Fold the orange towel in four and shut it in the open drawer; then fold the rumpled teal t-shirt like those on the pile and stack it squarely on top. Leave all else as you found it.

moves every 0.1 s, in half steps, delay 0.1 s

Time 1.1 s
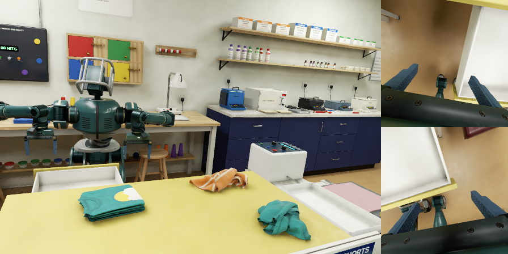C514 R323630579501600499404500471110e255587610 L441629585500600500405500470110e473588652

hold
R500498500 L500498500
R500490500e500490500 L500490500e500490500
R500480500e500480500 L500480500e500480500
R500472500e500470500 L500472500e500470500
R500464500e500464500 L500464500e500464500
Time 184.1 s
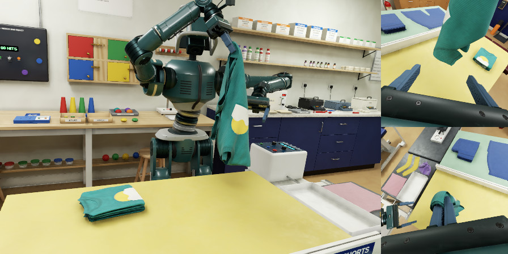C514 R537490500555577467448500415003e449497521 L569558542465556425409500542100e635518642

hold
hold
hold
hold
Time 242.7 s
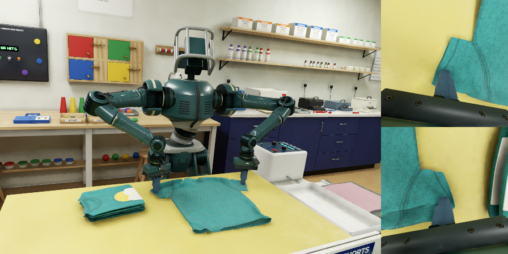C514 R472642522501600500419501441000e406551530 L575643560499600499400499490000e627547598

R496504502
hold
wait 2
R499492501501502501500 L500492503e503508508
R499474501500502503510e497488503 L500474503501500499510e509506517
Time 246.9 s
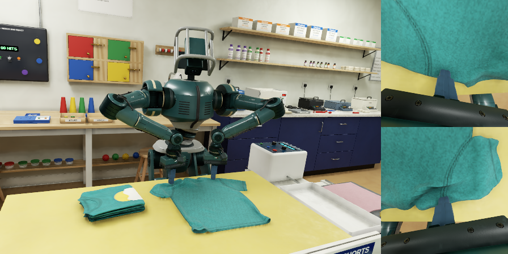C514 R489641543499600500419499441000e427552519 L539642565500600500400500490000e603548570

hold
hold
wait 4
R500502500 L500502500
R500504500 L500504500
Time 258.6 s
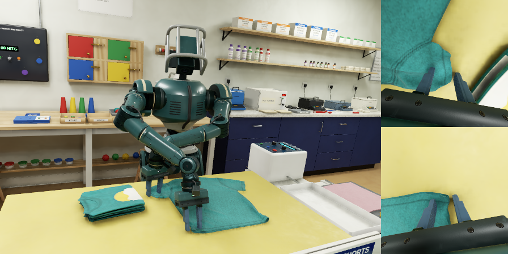C514 R513641459514594468408500460035e443559507 L471642518497600504424500435042e537571550

R501504501 L501504501
R501504501500500503493 L503504503500500500488
R503506500 L506504503
R504506501500500500490 L506504503499500501490
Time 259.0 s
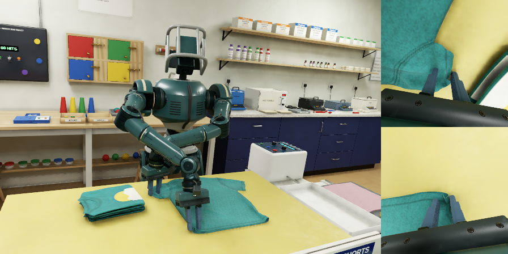C514 R513641459514594468408500460023e444560507 L471642519497600504424500435028e538571550

R504506501500500500490 L507504504500500500490
R503506500500500500496 L506506503500500500491
R504506501 L507506504
R504506501501500501496 L507504504501500501497
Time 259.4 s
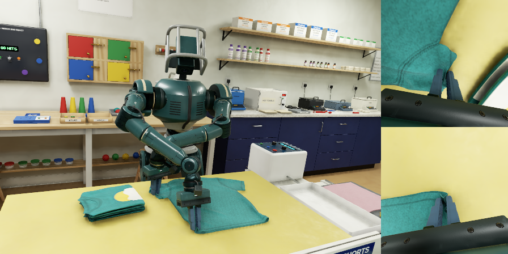C514 R514641459514594468408501460010e444560507 L472642520497600504424500435010e540570550

R504506501 L507506504
R503506500 L504506504500500500495
R504506501 L506504506
R506506503 L507506504
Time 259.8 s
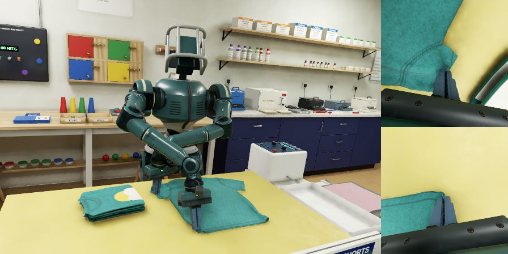C514 R515641459514594469408500460004e445560507 L473642521497600504424500435003e542570550

L506506503
hold
R501506501500500500500
hold
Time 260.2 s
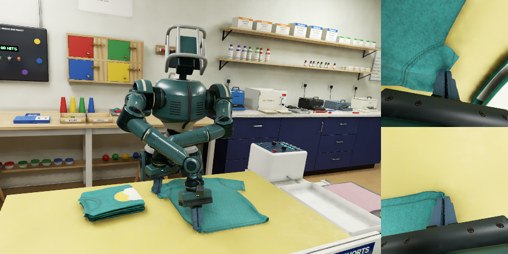C514 R516641460514594468408500460004e446560507 L474642521497600504424500435003e542570550

hold
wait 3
R500502500500500503500 L503498500499500501500
R501498501 L504488501499502504500
R503490503499500504500 L509472503499502507500
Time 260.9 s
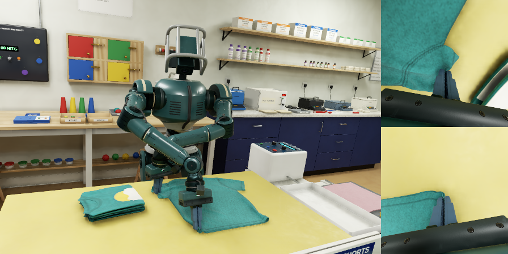C514 R516640460513594468408499460004e446560507 L474641521495600503424499435003e544570550

R504482501497500509495 L511460503497500509500
R507478501497500509500 L517454505497500509500
R510478504497500509500 L523454508496500510500
R513478504497500509500 L527458509496500510500
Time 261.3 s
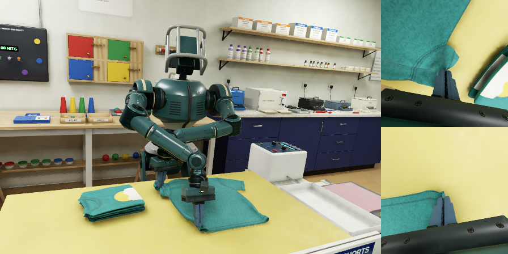C514 R517636460507594467409493460003e449557507 L478632523489599501424492435003e554566549

R514480505497500509500 L530462512497500509500
R514484505496500507500 L533468512497500509500
R516486507497500506500 L534474513497500509500
R513490504499500504500 L527480509497500506500
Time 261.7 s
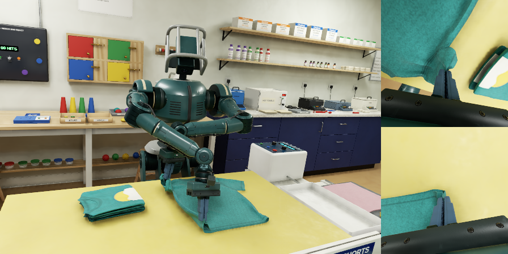C514 R521632462502593464409487460003e454555508 L485624525482598498425485435003e566563550

R509494503499500504500 L519488507
R503498500
L503500500501500501500
hold
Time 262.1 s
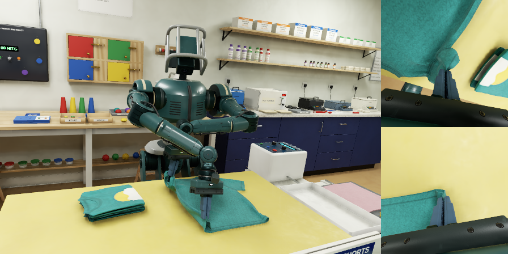C514 R522632462501593464409485460003e456554508 L487623526481598498425484435003e569562551

hold
hold
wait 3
R503498500 L507496504499500501500
R506496503500500503500 L516492507497500503500
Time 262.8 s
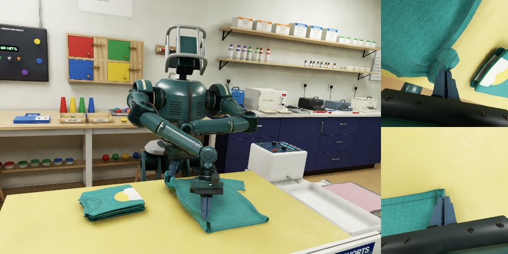C514 R522632462501593464409485460003e456554508 L488623526480598498425484435003e569562551

R514492505497500506500 L529486511497500506500
R520490508496500507500 L540484516497500509500
R521490509496498507500 L549486519496500510500
R523492508497498509500 L553490520495500509500
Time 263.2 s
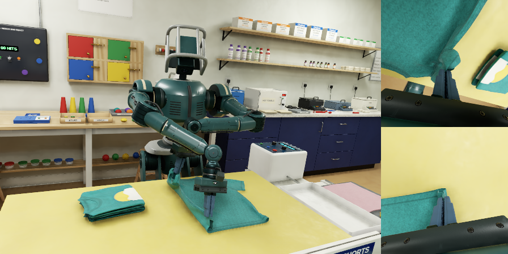C514 R526630464497592462410481460003e461553509 L496619530475597495427478436003e581562556

R523498508497500509500 L553498520496500510500
R523502508497500509500 L553504520497500509500
R523504508496500507500 L551510519497500509500
R523506508496500507500 L551512519497500509500
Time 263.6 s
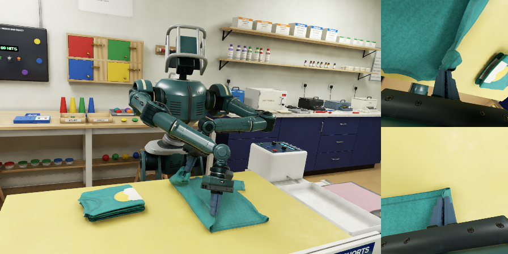C514 R530629465492592461412475460003e467554511 L506619534469595493428472436003e592563562

R520508508497500509500 L550516520496500510500
R520508508497500509500 L547522517496500510500
R521512507496500507500 L546528516496500510500
R520516508496500510500 L543536516496500510500
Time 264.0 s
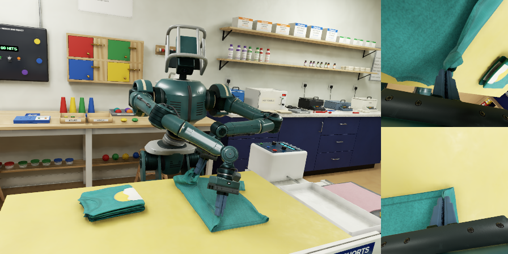C514 R535632467486590458413469461003e477557516 L518624538461591490431464437003e606567577

R517520508496500510500 L537542513496500510500
R514520505496500510500 L531544511496500510500
R511522503496500510500 L523546508496500510500
R509522503496500507500 L516548507496500510500
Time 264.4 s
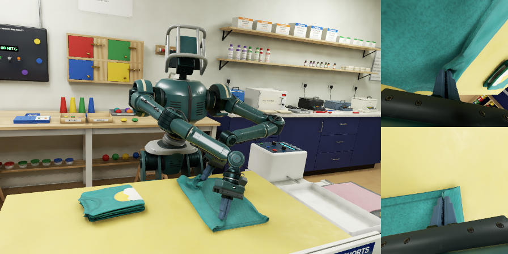C514 R538636468479587456416461462003e486563522 L525634541454588487434456439003e612572588

R504518501497500506500 L510538504497500509500
R501512501499500504500 L504524501
L500510500500500503500
hold
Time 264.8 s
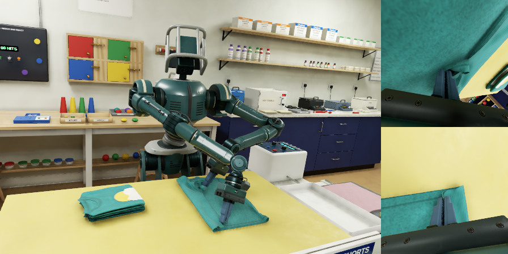C514 R539639469477586455417458463003e489566526 L526640541450586486436453439003e613575591

R499500499
hold
hold
R504500501 L509498503496504502500
R510500504500500497500 L516498507493506504500
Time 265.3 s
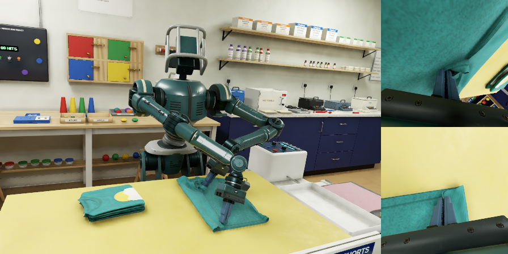C514 R539639469477586455417458463003e489566526 L527639541450585486436452440003e613575592

R513500507501500496500 L519498509494506506500
R513500504501500496500 L517496508494508506500
R511500503501500496500 L517496508494508506500
R510500504501500496500 L514498508494506506500
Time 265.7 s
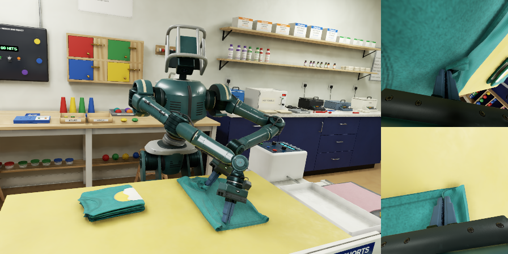C514 R542639470480587456416461463003e490566527 L531639543445582485435447446003e616574598

L509498505496504504500
R501500501501500499500 L504500501
hold
L500500500
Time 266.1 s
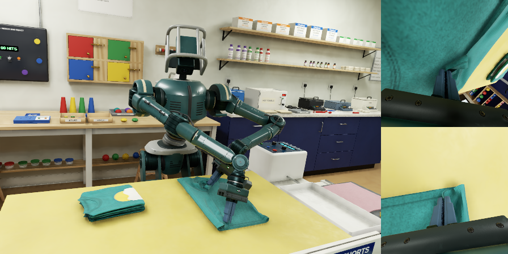C514 R543639470481588456415463462003e490566527 L532639544443581484435444448003e617573600

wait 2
R496502499 L493502499
R493502496 L487504496
R490502496 L483506495
R491504497 L486504495
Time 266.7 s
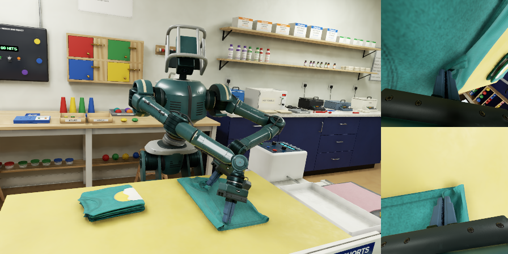C514 R542639470481588456415463462003e488566525 L530639543443581484435444448003e616574598

L491502497
hold
hold
hold
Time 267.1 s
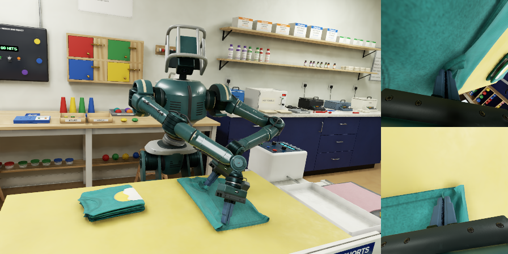C514 R541639469481588456415463462003e488566525 L528640543443581484435444448003e616575597

hold
R500498500500498500512 L501498499500498500512
R501494501499498501525 L504494501500498500527
R510484507 L519482507e510480513
R519474512500500500520 L530470512500502497519
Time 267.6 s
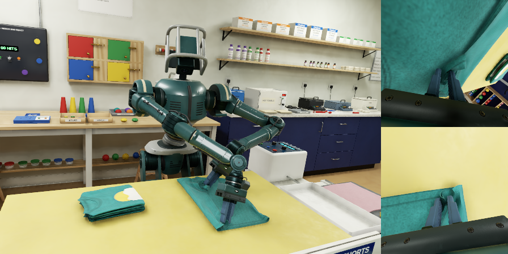C514 R542638470481588456416462462023e488565525 L530638543444581484435445447026e617573599

R514464511504502493500 L531462513500506489500
R502460510507502484509 L526460511499510477506
R490456507508500480500 L519458507498512470500
R487454510508500480507 L514456505496514469507
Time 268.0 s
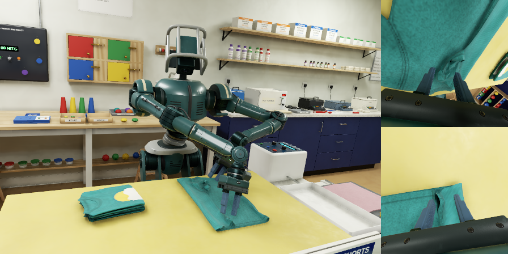C514 R543631472487590458413470461041e485559521 L536630545453587486427452451041e619568600

R488454513510500484500 L513456504499512472500
R485454513512498487508 L511456503499512475508
R478454515515498493500 L507454501501514479500
R473454516517496497508 L503454500504512482508
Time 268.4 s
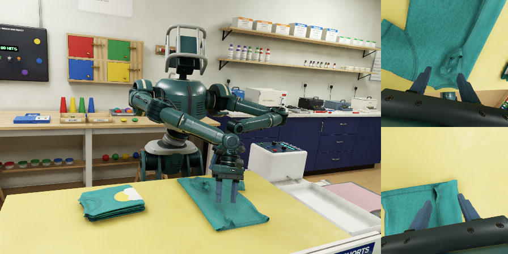C514 R539619475498594467411484458056e469549512 L538619546472595489413470461056e617559592

R471452516517496500500 L504452496505512483500
R465452516518496501508 L506452494504512484509
R461452518518496501500 L506452494504512484500e485458469
R459452519518496501509 L507452493504512484508
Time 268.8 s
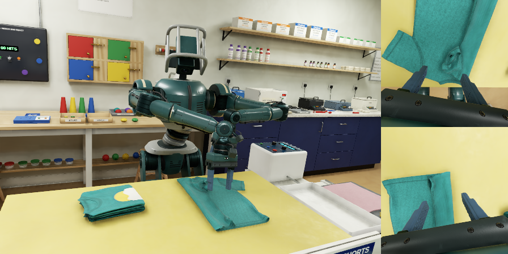C514 R533610479500598478412489454072e462545510 L539610546482598494407481467073e615553587

R455452521518496501500 L507452490504512484500
R451450519518496501507 L508452488504512484508
R448452520518496501500 L508452488504512484500
R451454519516496501503 L507454490505510486500
